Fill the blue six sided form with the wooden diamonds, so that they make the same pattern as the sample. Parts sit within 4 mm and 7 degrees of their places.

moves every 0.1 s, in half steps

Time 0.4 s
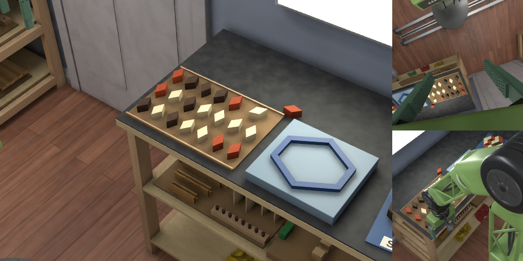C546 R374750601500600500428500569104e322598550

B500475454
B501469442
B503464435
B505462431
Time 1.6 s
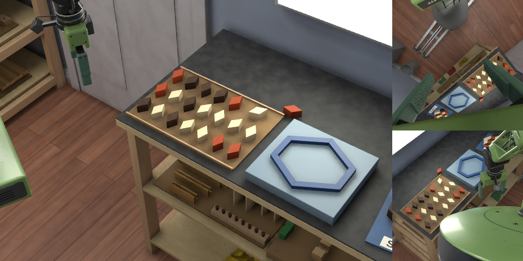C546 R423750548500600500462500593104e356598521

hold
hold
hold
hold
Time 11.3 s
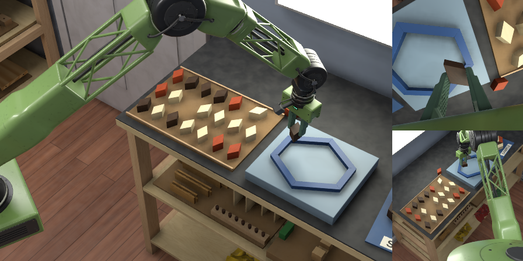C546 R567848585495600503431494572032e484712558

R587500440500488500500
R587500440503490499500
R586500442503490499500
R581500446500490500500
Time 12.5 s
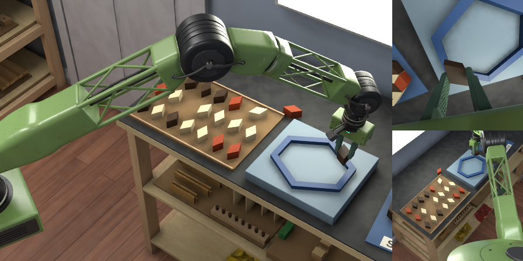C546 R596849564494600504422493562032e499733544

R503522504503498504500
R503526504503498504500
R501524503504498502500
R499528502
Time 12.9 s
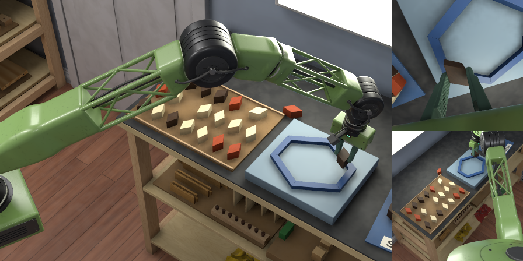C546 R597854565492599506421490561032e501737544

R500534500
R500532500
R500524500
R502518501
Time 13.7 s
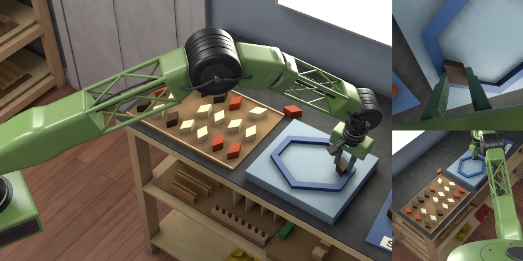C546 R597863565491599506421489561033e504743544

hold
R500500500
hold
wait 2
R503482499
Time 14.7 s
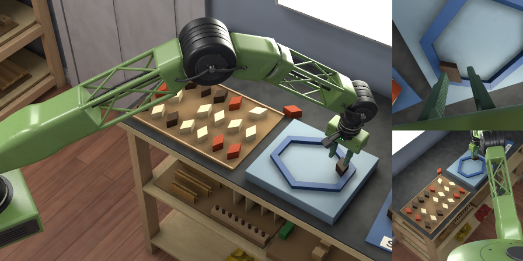C546 R592857566493600506424491565041e499734545

R405492528496522495500
R398498529496522495500
R395498530493522496500
R395500530493524496500
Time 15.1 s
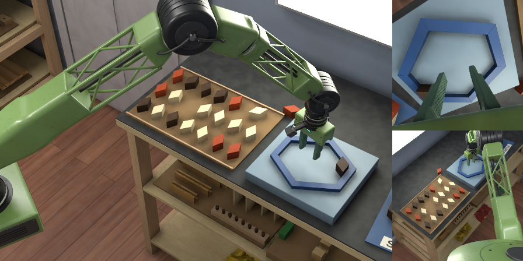C546 R570856573497600502436496577045e488716551

R395498530496524495500
R395498530497524496500
R397500531498524499500
R397506531499524502500
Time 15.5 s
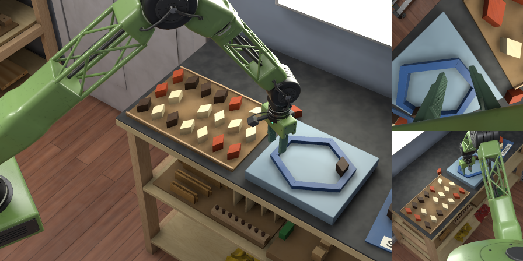C546 R547856580501600500452500587045e477703558

R397512531499522502500
R402524529500522500500
R409536526502522501500
R427536522501518503500
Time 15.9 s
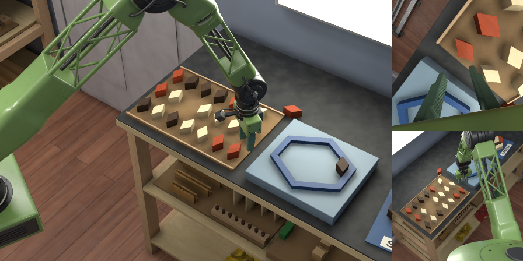C546 R525861586501600500467500595045e470698565

R446528516499512502500
R470514509
R492504502
hold
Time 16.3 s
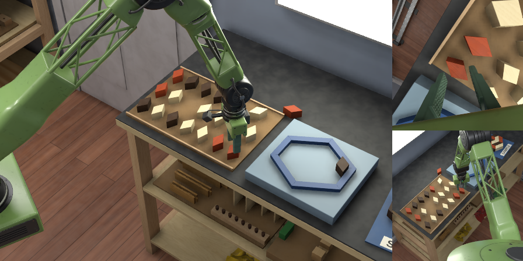C546 R518865589500600500473500596045e469699569

hold
R500516500
R499530502
R501530503
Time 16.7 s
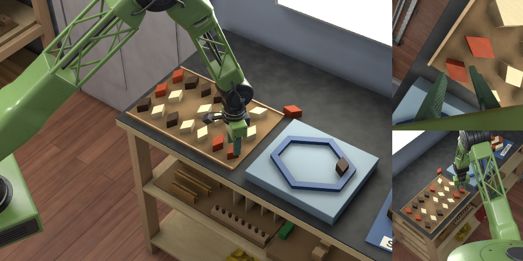C546 R518868589500600500472500596045e471701569

R500518500
hold
R500502500
R500500500500500500479
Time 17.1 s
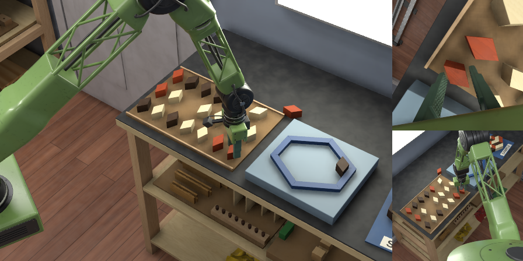C546 R518871589500600500472500596045e473703570

hold
hold
hold
R500494500
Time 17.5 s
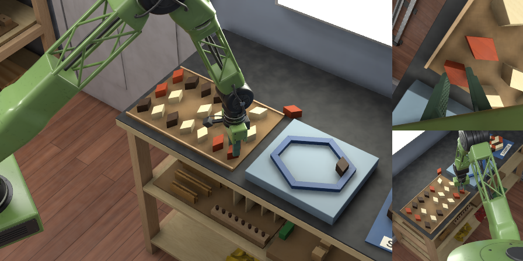C546 R518871589500600500472500596031e473703570

R500470500
R504446497500502500490
R523434487500504500500
R546438477500508500500
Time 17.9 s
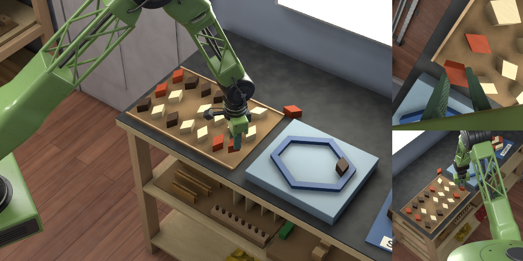C546 R520861588500600500474500597031e468696567

R568448466502512501500
R578462460500514500500
R587480456500514500500
R590492455500514500500
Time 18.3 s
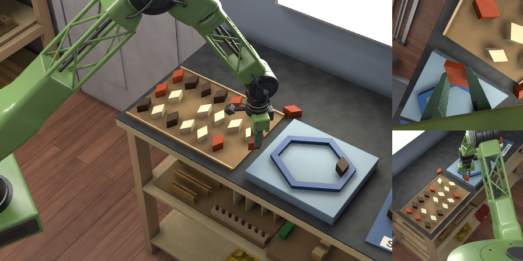C546 R534852580500600500482500598031e471696558

R594500453500516500500
R593502455499516497500
R591502454499514497500
R591500454500514500500
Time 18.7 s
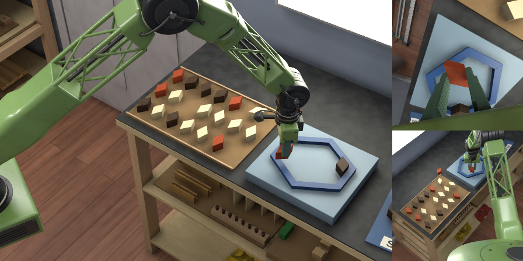C546 R557852569500600500495500600031e480704550

R591500454500516500500
R591502454501516498500
R587502456499514497500
R584502459498512499500
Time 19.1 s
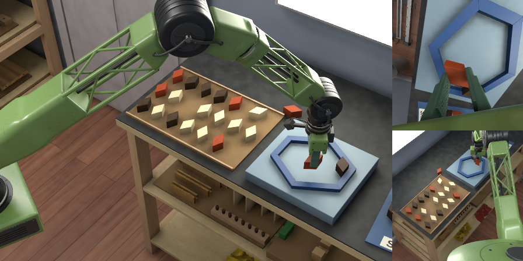C546 R577852558500600500507500600031e489715543

R568506466500510500500
R549508477501508498500
R525506486
hold
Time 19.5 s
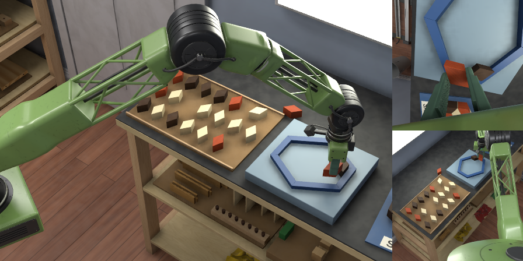C546 R588853553500600500513500599031e495723539

R500500500
hold
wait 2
R499500502
hold
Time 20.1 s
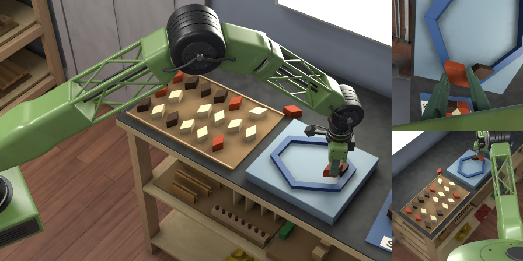C546 R588853553500600500513500599031e495723539

hold
hold
R500516500501500503500
R500528500
R502528501
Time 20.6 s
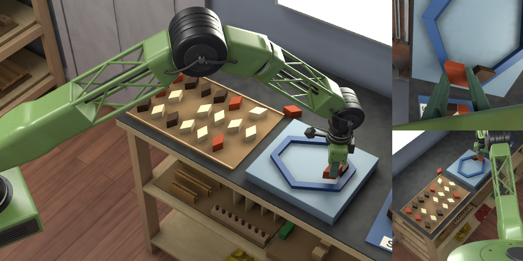C546 R588857553499600501513499599031e496725539

R504516502
R502516501
R500520500
R501518498
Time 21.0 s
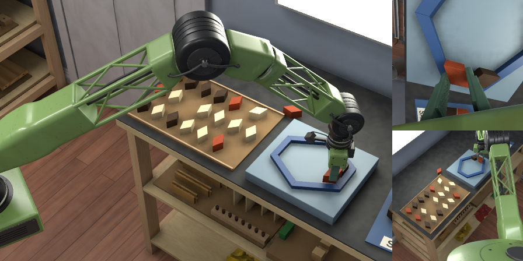C546 R588861553499600501513499599031e497728539

R504516497
R503512499
R500506500500500500510
R500502500500500500506
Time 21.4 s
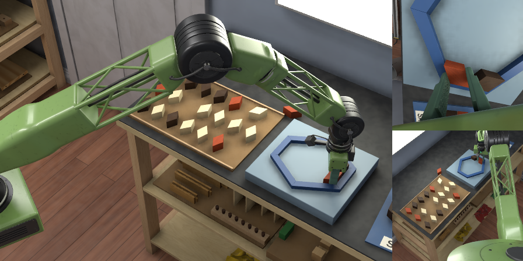C546 R589863553499600501513499599034e498730539

hold
R500500500
hold
hold
R500482500
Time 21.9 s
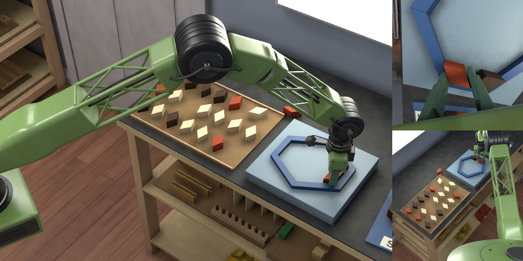C546 R589864553499600501513499599037e498730539

R498466504500498500500
R486464522500494500500
R471474546500488500508
R457486568500480500500
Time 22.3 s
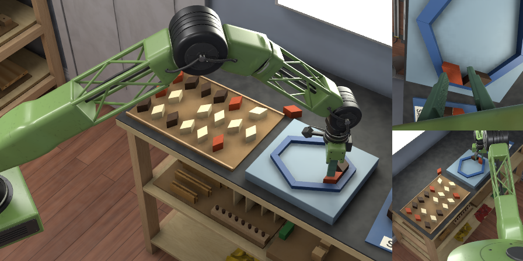C546 R586857558499600501508499600037e495724542

R447492581500474500500
R444500588500472500500
R441500588500474500500
R441498588500474500500
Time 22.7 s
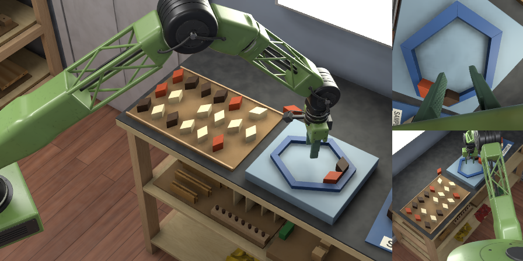C546 R574856577499600500487499599045e489718554

R442500591500472500500
R442500591500472500500
R440498590500472500500
R443500589500474500500
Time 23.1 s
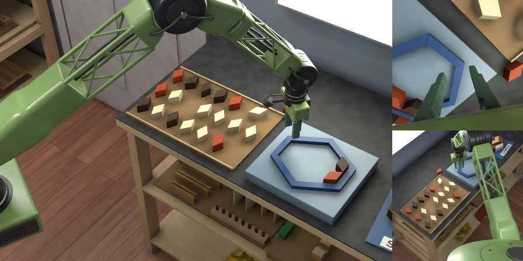C546 R561856597500600500466500594045e482714568

R443502589500474500500
R443506589502472501500
R444512588502472501500
R446526582500474500500
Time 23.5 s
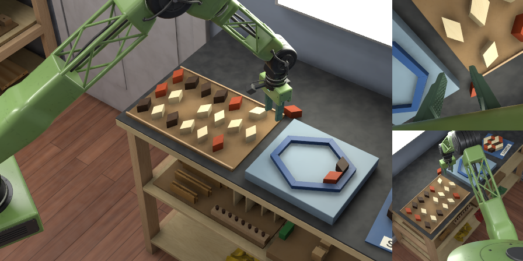C546 R548857617500600500448500585045e475712580

R450536575500476500500
R460536560500480500500
R472528544500486500500
R485514524
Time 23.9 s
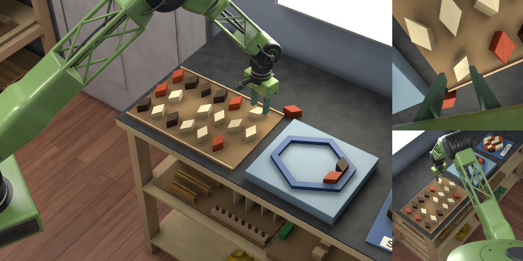C546 R540865630500600500435500576045e472716591

hold
R500498500
hold
R500502500
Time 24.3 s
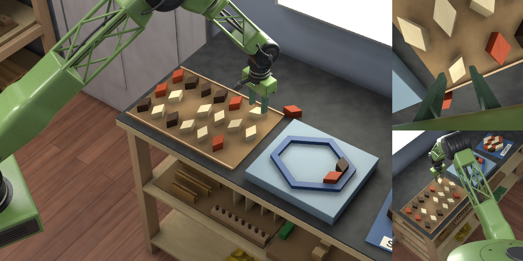C546 R539865631500600500435500576045e472716592

R503516499
R502530501
R500530500500502500500
R498518499
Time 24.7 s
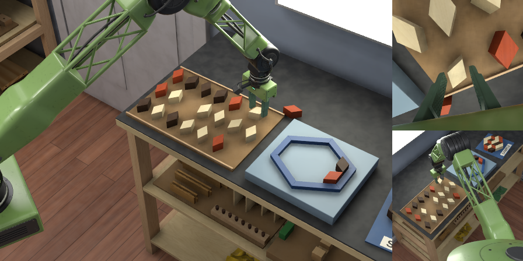C546 R539870631500600500435500576045e474719593

hold
hold
R500500500500500500479
hold
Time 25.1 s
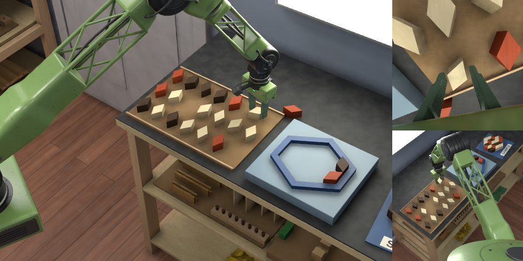C546 R539871631500600500436500577045e474720593

hold
hold
hold
hold
R500494500
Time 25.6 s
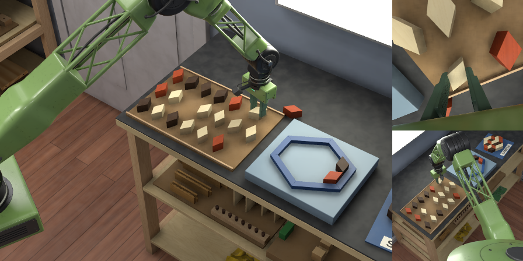C546 R539871631500600500436500576031e474720593

R500470500500500500490
R505444496
R517434477500508500500
R533438456500518500500
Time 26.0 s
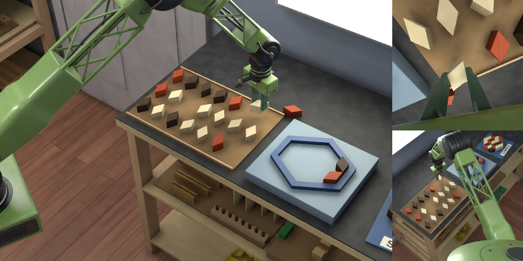C546 R541861629500600500438500578031e471714590

R546448436500524500500
R553460427500528500500
R560480419499530502500
R564494416500530500500
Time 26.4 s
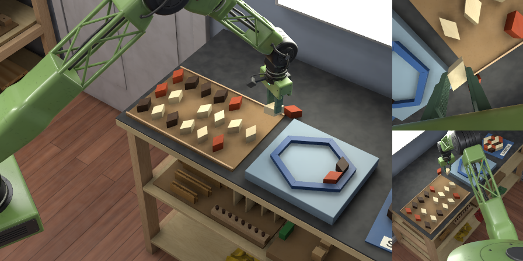C546 R552852614500600500455500589031e475710578

R564502414500530500500
R564500414500532500500
R564500416500532500500
R564502416498530499500
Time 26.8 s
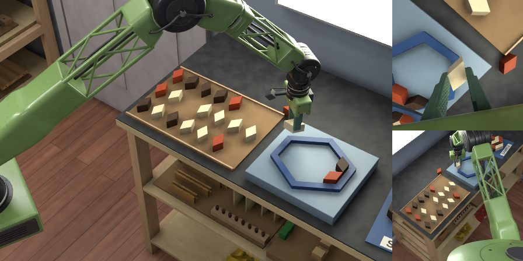C546 R566852595499600501478499597031e483714565

R563502413498530499500
R563500413500530500500
R561500417501530498500
R557502424501528498500
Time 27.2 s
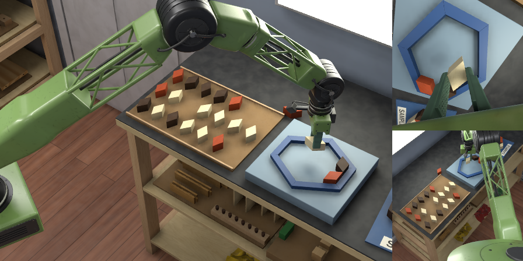C546 R579852575500600500501500600031e490719553

R548506437500522500500
R535508453498514499500
R518506476498506499500
R506502494
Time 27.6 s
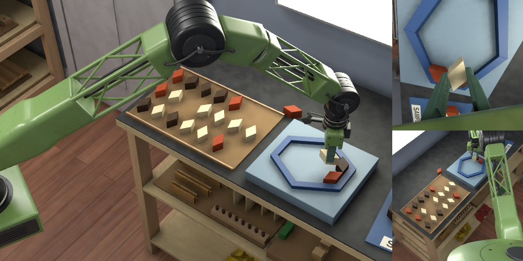C546 R587853565500600500512500599031e494724547

hold
hold
R500516500503500499500
R500532500505500498500
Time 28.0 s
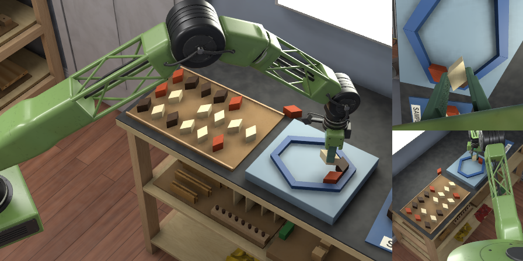C546 R587855565500600501512499599031e494725546

R503536499
R504528502
R504522502
R502520501
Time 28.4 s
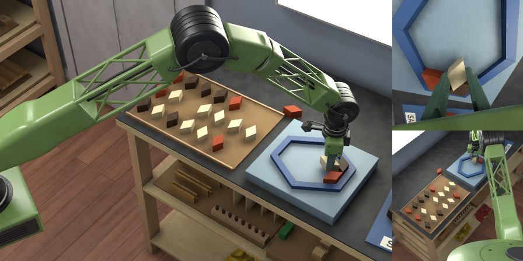C546 R588861565500600502512498599031e497729546

R500512500
R500508500500500500510
R498504499500500500508
hold
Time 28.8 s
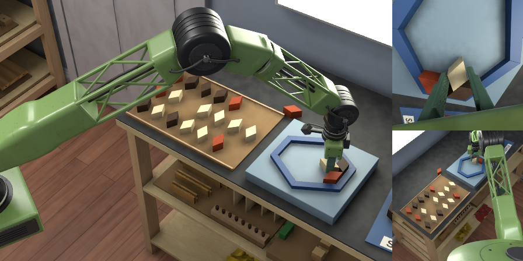C546 R588864565501600502512498599041e497730546

R500498500
R498498499498500499500
R487490500486500501500
R477480501470500504500
